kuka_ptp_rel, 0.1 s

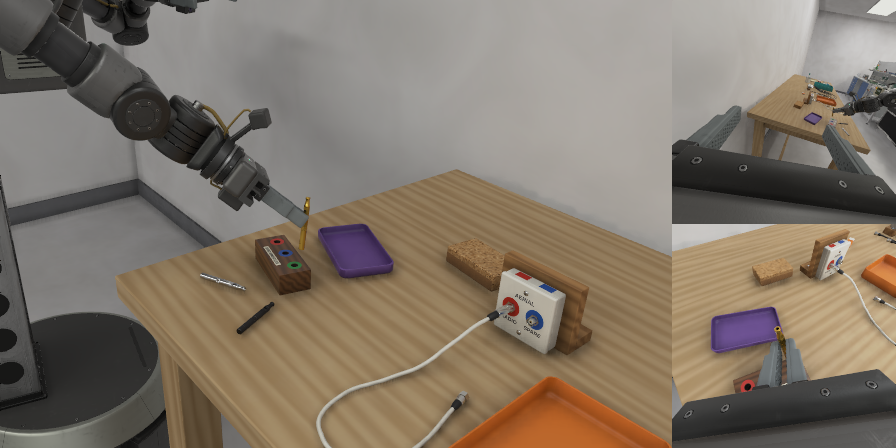R joints 58 115 -101 123 4 -30 -94, 344 -680 107, 69 -37 -62, -30 -93 23, 8. L joints 51 38 -41 144 -40 -28 -92, 447 23 318, 42 -90 -7, -91 -42 -3, 110. Torso joints 692. Camera -9 -1475 529, 42 79 -45, 89 -45 3

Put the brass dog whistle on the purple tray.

R: PTP_REL {A1 -0.80, A2 -0.51, A3 2.74, A4 -0.66, A5 -3.72, A6 1.24, A7 -1.40}
R: GRIP(0.8)
